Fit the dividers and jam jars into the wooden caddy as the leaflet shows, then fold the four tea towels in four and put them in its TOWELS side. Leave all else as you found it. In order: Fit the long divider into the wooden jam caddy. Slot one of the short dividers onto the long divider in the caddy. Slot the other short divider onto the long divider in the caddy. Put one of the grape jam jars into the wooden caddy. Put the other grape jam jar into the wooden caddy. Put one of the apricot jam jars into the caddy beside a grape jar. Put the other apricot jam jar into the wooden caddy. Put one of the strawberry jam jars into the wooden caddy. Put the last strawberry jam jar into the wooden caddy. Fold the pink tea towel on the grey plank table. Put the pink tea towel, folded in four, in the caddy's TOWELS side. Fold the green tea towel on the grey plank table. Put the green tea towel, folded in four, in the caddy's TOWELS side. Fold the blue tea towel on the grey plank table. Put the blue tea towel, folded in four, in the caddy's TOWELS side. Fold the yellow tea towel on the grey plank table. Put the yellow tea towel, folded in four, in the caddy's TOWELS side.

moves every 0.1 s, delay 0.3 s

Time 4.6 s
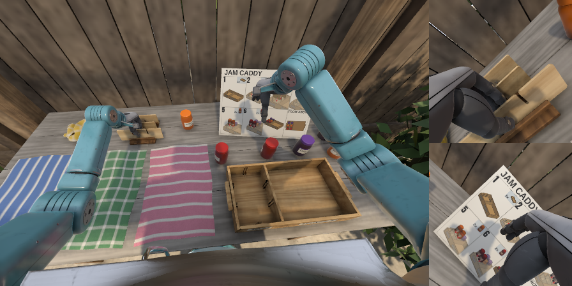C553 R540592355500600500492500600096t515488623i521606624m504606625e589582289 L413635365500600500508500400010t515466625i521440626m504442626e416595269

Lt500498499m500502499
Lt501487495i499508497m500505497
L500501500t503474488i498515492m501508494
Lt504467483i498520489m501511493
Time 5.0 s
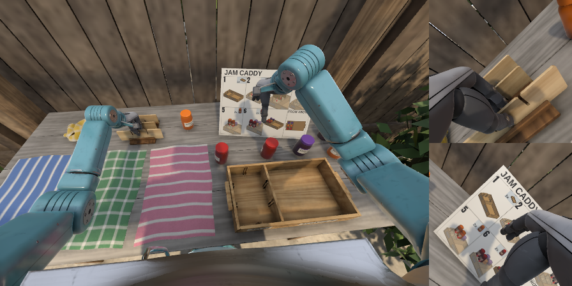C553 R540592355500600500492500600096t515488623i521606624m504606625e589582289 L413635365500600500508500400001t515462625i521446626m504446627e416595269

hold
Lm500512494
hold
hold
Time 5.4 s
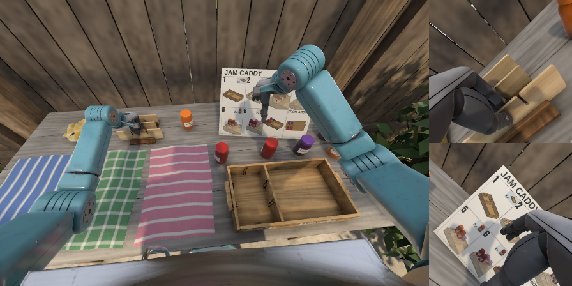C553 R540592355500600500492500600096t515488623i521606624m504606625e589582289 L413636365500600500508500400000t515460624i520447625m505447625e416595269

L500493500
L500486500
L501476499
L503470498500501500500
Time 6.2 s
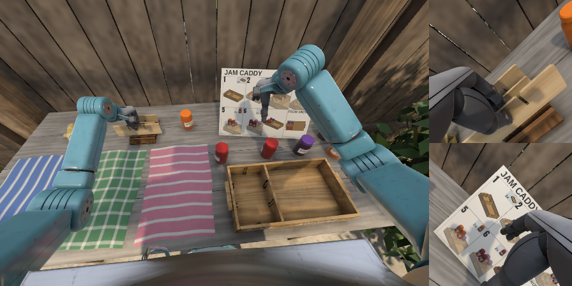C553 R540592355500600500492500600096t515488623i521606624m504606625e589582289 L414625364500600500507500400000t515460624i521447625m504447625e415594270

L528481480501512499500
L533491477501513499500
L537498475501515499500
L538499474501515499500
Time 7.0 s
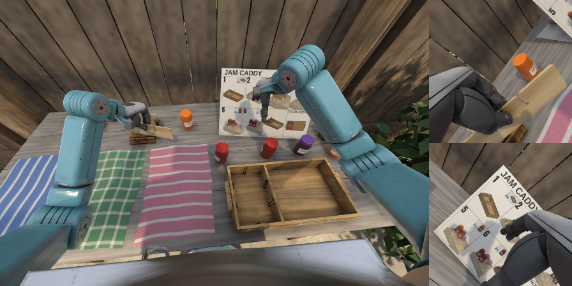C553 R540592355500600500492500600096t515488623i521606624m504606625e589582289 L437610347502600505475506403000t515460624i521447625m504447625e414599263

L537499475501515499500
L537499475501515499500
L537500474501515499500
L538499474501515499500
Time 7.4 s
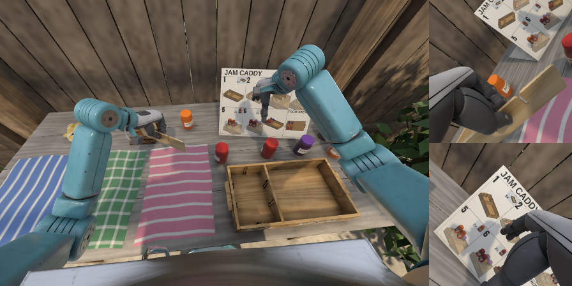C553 R540592355500600500492500600096t515488623i521606624m504606625e589582289 L453609337504600506454507411000t515460624i521447625m504447625e416602258

L538499475500516499500
L537499476500515499500
L533500478501513500500e513504498
L528500481501512499500
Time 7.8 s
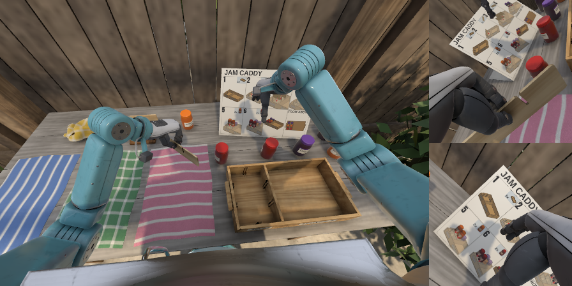C553 R540592355500600500492500600096t515488623i521606624m504606625e589582289 L469609326506600507436509424000t515460624i521447625m504447625e419605255

L521499486500509499500
L514499491500506499500e499499503
L507500495e496498503
hold
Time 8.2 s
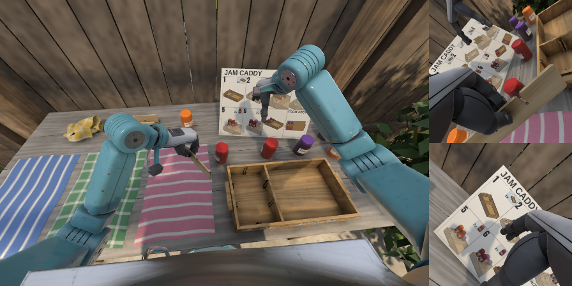C553 R540592355500600500492500600096t515488623i521606624m504606625e589582289 L481609317508599507423510437000t515460624i521447625m504447625e424606255

hold
hold
B500500499
B499500493
B497501481
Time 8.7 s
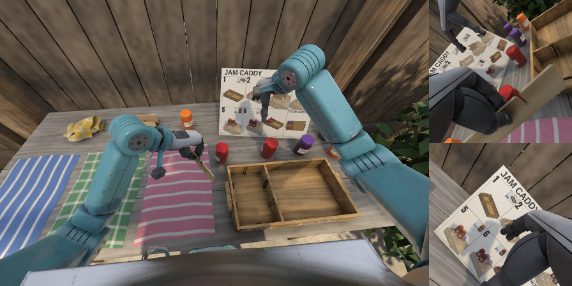C553 R540592355500600500492500600096t515488623i521606624m504606625e589582289 L484609315509599506421511440000t515460624i521447625m504447625e423606255

B494502467
B491503454
B490504443
B489505435
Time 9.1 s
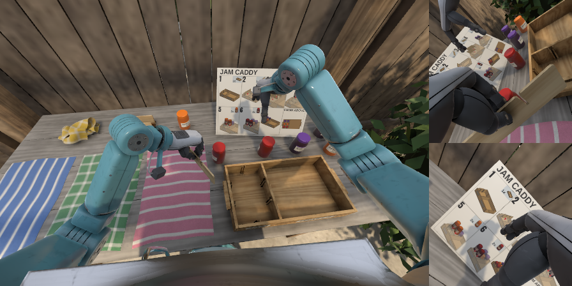C553 R540592355500600500492500600096t515488623i521606624m504606625e588582290 L484609315509599506421511440000t515460624i521447625m504447625e423606254

B488505429
B487505426
B487505427
B488504430
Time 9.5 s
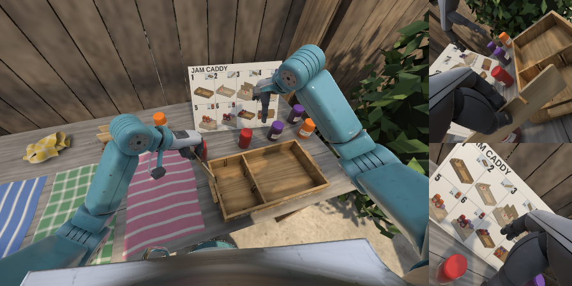C553 R540592355500600500492500600096t515488623i521606624m504606625e587582292 L484609315509599506421511440000t515460624i521447625m504447625e423606254

B489504436
B490504444
B492503454
B494502466
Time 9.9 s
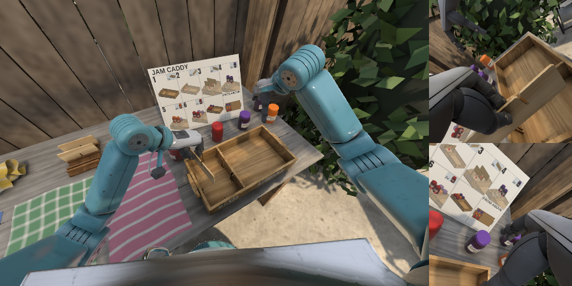C553 R540592355500600500492500600096t515488623i521606624m504606625e587582291 L484609315509599506421511440000t515460624i521447625m504447625e423606254

B497501480
hold
hold
hold
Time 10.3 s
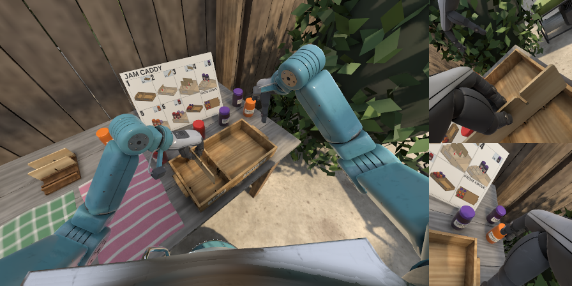C553 R540592355500600500492500600096t515488623i521606624m504606625e588582290 L484609315509599506421511440000t515460624i521447625m504447625e423606255

hold
hold
L500503500
L500506500
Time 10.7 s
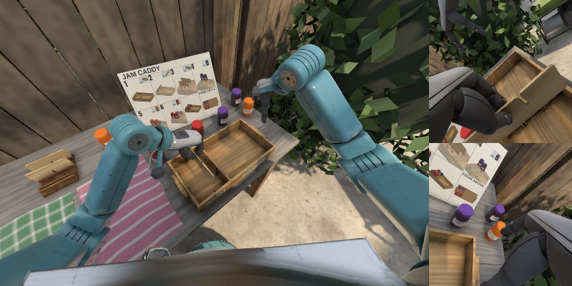C553 R540592355500600500492500600096t515488623i521606624m504606625e589582289 L484609315509599506421511440000t515460624i521447625m504447625e424606255

L500509499500500501500
L500512498
L500516498499500501500
L500518499
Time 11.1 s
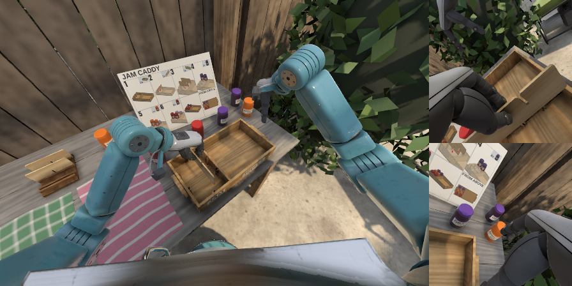C553 R540592355500600500492500600096t515488623i521606624m504606625e589582289 L484610315509599506421511440000t515460624i521447625m504447625e423606255

L501516499500500501500
L501514498500500501500
L500510499
L500507500
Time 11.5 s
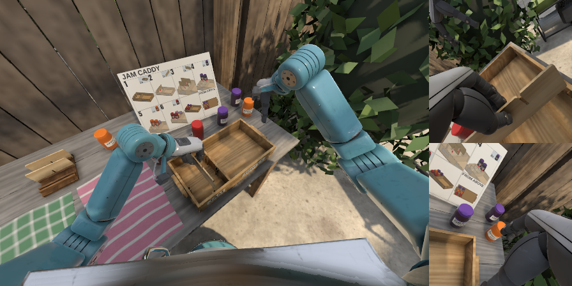C553 R540592355500600500492500600096t515488623i521606624m504606625e589582289 L484617315507600505421509439000t515460624i521447625m504447625e423607252

hold
hold
Lt503470485m501513493
hold
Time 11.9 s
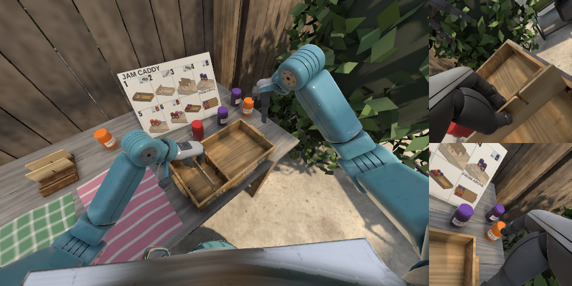C553 R540592355500600500492500600096t515488623i521606624m504606625e589582289 L484621314506600505421508440000t515460624i521447625m504447625e422608249

hold
L500502500
L500505500
L499507499
L499508500
L500509500
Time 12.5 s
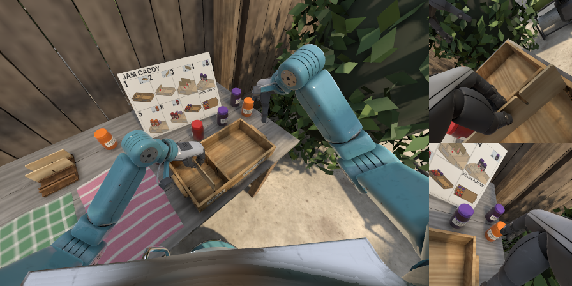C553 R540592355500600500492500600096t515488623i521606624m504606625e589582289 L484621314507600505421509439000t515460624i521447625m504447625e422608249

L500509500
L500511500
L500513500
L500514500
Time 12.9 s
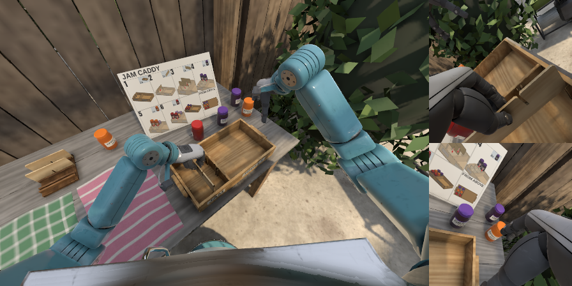C553 R540592355500600500492500600096t515488623i521606624m504606625e589582289 L484625314507600506421509440000t515460624i521447625m504447625e422609247

L500514500
L500514500
L500513499
L500511500
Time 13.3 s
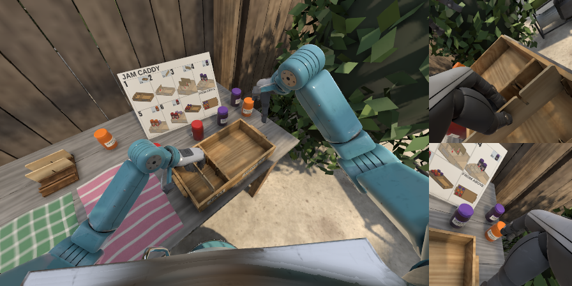C553 R540592355500600500492500600096t515488623i521606624m504606625e589582289 L484630314507600506421509440000t515460624i521447625m504447625e422609245

L499510500
L499508500
L500506500
hold
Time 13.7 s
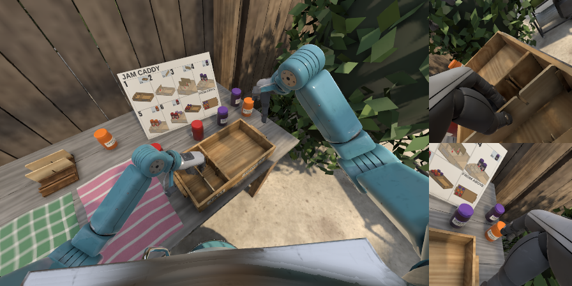C553 R540592355500600500492500600096t515488623i521606624m504606625e589582289 L484635314506600506421508440000t515460624i521447625m504447625e421610243

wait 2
Lt501484494i499510496m501507497
Lt500499500i500500501m500501500
Lt500501500i500499500m500499500
Lt500501500i500499500m500498500
Lt500502499i500498499m500498499
Lt500502499i500498499m500497499
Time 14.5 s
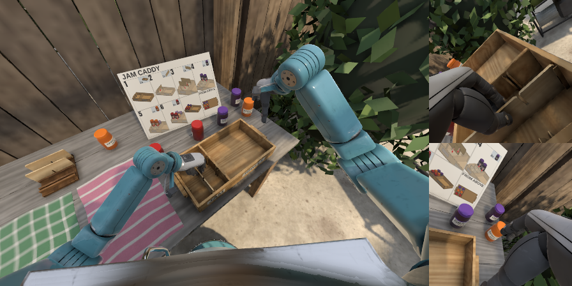C553 R540592355500600500492500600096t515488623i521606624m504606625e589582289 L484637314507600506421509440000t515461624i521446625m504446626e421610243

Lt500508500i500491500m500492500
Li500492500
Li500494500
Lt501502500
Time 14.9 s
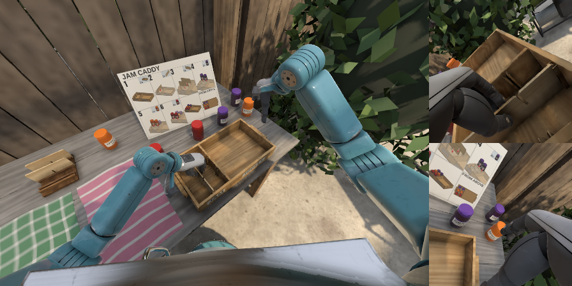C553 R540592355500600500492500600096t515488623i521606624m504606625e589582289 L484637314506600505421508440004t514463624i521444625m504444625e421610242

hold
hold
hold
L500493500
L499485499500499501500
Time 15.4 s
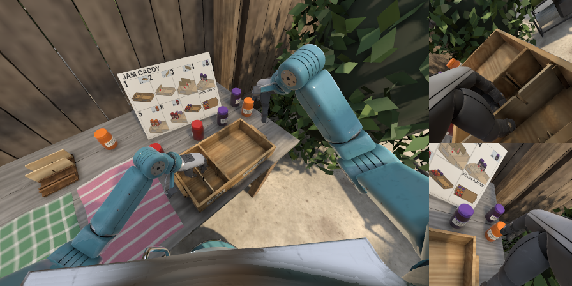C553 R540592355500600500492500600096t515488623i521606624m504606625e589582289 L484637314507600505421509440018t515470624i521437625m504437626e421610242

L497475499
L494468499500497500500
L484465497500493499500e497498502
L474467493500489499500
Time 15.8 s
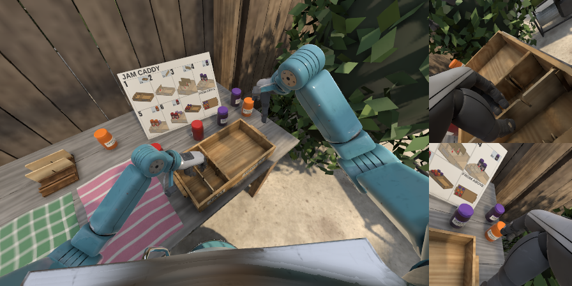C553 R540592355500600500492500600096t515488623i521606624m504606625e589582289 L484633314506600506421508439018t515470624i521437625m504437626e421610243

L465470491499485500500
L460475492499484500500
L456483495500484499500
L452491497500484498500
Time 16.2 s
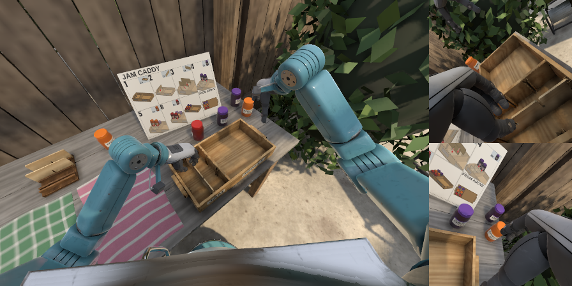C553 R540592355500600500492500600096t515488623i521606624m504606625e589582289 L476619312506600507429509430018t515470624i521437625m504437626e419609244

L450496499500484498500
L449500500499485498500e483497476
L449501500499485498500
L449501501500485498500
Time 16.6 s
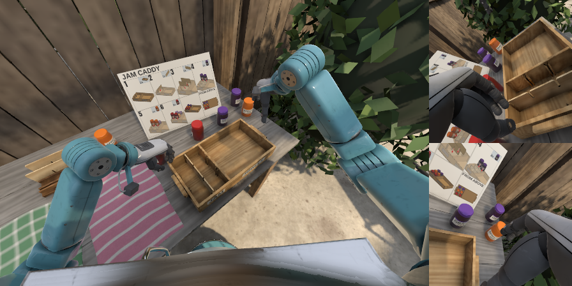C553 R540592355500600500492500600096t515488623i521606624m504606625e589582289 L457613310507599508448510415018t515470624i521437625m504437626e411608238

L449501501500484498500
L449501500500484498500
L449501500499485498500e493496484
L449501500499485498500
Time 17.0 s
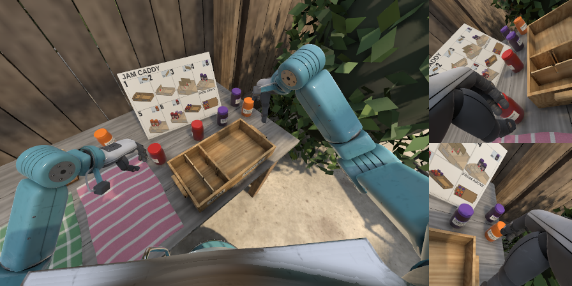C553 R540592355500600500492500600096t515488623i521606624m504606625e589582289 L436613311509599509467511406018t515470624i521437625m504437626e404606228

L449501500500485498500
L449501500500485498500
L449501500500484498500
L449501500500484498500
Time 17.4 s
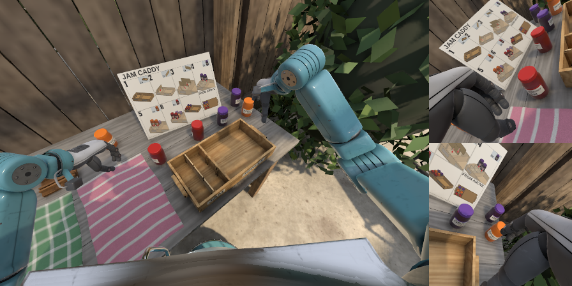C553 R540592355500600500492500600096t515488623i521606624m504606625e589582289 L415613311510599510489511401018t515470624i521437625m504437626e401604221

L449501500500485499500
L449500501499485499500e495497504
L449500501499485498500
L449501500500484498500
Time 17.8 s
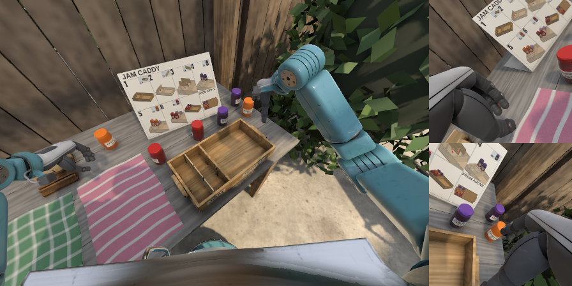C553 R540592355500600500492500600096t515488623i521606624m504606625e589582289 L393613311511599513512511401018t515470624i521437625m504437626e398602218

L449501500500484498500
L449501500500485498500
L450502501500486498500
L452506502500486499500
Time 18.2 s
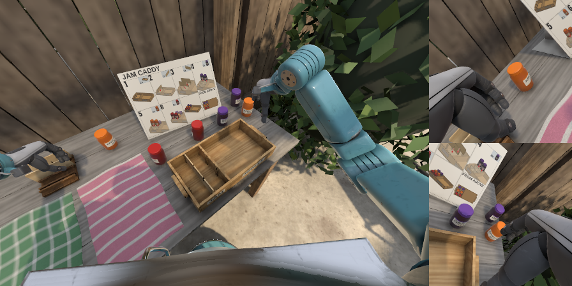C553 R540592355500600500492500600096t515488623i521606624m504606625e589582289 L372614311512598514534510406018t515470624i521437625m504437626e395600220

L454512504500488499500
L457519507500491499500
L463522508501494500500
L470521507501495500500
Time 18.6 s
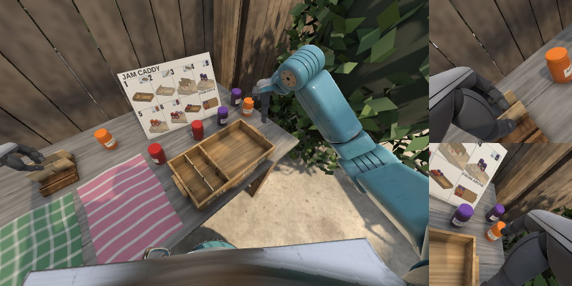C553 R540592355500600500492500600096t515488623i521606624m504606625e589582289 L351615312512598517552508415018t515470624i521437625m504437626e391597224

L478516505
L486511504500498501500
L493506502
L498502501500499500500
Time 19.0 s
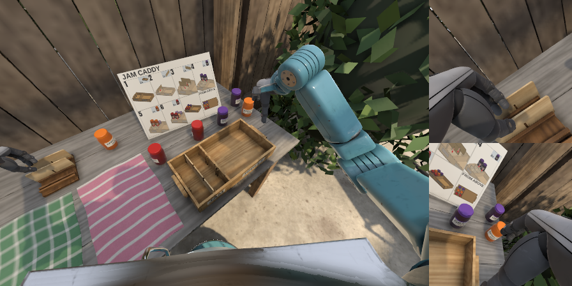C553 R540592355500600500492500600096t515488623i521606624m504606625e589582289 L337624315512598518559508420018t515470624i521437625m504437626e388594230

hold
hold
hold
L500503500
